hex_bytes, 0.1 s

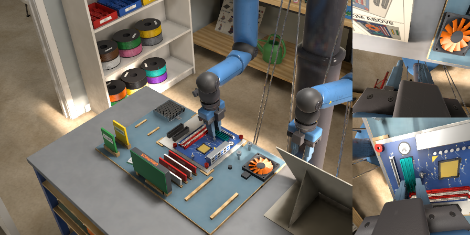R 52 1036 1194, 7 100 3, -71 8 -70, 22. L 326 1004 1010, 0 100 1, -71 0 70, 38. Base. Camera 1088, -6 63 78, 100 9 0

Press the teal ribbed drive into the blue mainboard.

7ED7FC801800800800DC9800800800800800800995800800800
